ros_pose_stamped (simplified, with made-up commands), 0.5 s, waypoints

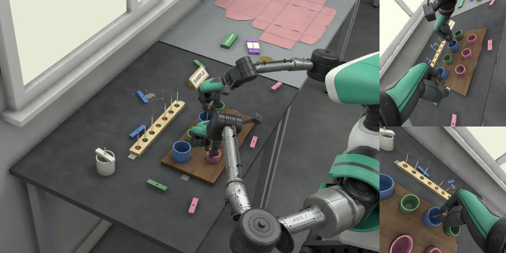R 612 -99 96, 2 1 -100, 100 -1 2, 0, tips 15 34 125, 17 50 125, 6 43 72, -10 41 64, -21 39 58. L 501 121 137, 0 0 -100, -76 65 0, 5, tips 15 -32 125, 15 -61 125, 6 -43 75, -10 -40 66, -22 -39 60. Base. Camera 88 1191 1191, 31 -70 -65, -89 -46 7
right_pose: {position: {x: 0.6117, y: -0.0991, z: 0.0958}, orientation: {x: 0.711, y: 0.703, z: 0.010, w: 0.004}}
right_gripper: {position: 0.0000}
right_thumb: {thumb_x: 0.0148, thumb_y: 0.0344, thumb_z: 0.1254}
right_index: {index_x: 0.0173, index_y: 0.0497, index_z: 0.1251}
right_middle: {middle_x: 0.0065, middle_y: 0.0434, middle_z: 0.0719}
right_ring: {ring_x: -0.0095, ring_y: 0.0406, ring_z: 0.0638}
right_little: {little_x: -0.0212, little_y: 0.0395, little_z: 0.0578}
left_pose: {position: {x: 0.5010, y: 0.1213, z: 0.1369}, orientation: {x: -0.421, y: 0.907, z: -0.001, w: 0.000}}
left_gripper: {position: 0.0051}
left_thumb: {thumb_x: 0.0152, thumb_y: -0.0320, thumb_z: 0.1247}
left_index: {index_x: 0.0155, index_y: -0.0610, index_z: 0.1251}
left_middle: {middle_x: 0.0065, middle_y: -0.0432, middle_z: 0.0748}
left_ring: {ring_x: -0.0103, ring_y: -0.0403, ring_z: 0.0663}
left_little: {little_x: -0.0215, little_y: -0.0391, little_z: 0.0598}
base: {forward: 0.0000, left: 0.0000, turn_left: 0.000}

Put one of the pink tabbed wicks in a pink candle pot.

right_pose: {position: {x: 0.6174, y: -0.0987, z: 0.1234}, orientation: {x: 0.711, y: 0.703, z: 0.011, w: 0.004}}
right_gripper: {position: 0.0087}
right_thumb: {thumb_x: 0.0147, thumb_y: 0.0298, thumb_z: 0.1241}
right_index: {index_x: 0.0147, index_y: 0.0631, index_z: 0.1258}
right_middle: {middle_x: 0.0065, middle_y: 0.0434, middle_z: 0.0739}
right_ring: {ring_x: -0.0095, ring_y: 0.0406, ring_z: 0.0660}
right_little: {little_x: -0.0212, little_y: 0.0395, little_z: 0.0590}
left_gripper: {position: 0.0054}
left_thumb: {thumb_x: 0.0153, thumb_y: -0.0320, thumb_z: 0.1247}
left_index: {index_x: 0.0152, index_y: -0.0615, index_z: 0.1251}
left_middle: {middle_x: 0.0065, middle_y: -0.0431, middle_z: 0.0747}
left_ring: {ring_x: -0.0104, ring_y: -0.0403, ring_z: 0.0666}
left_little: {little_x: -0.0210, little_y: -0.0389, little_z: 0.0604}
base: {forward: 0.0001, left: -0.0001, turn_left: 0.000}
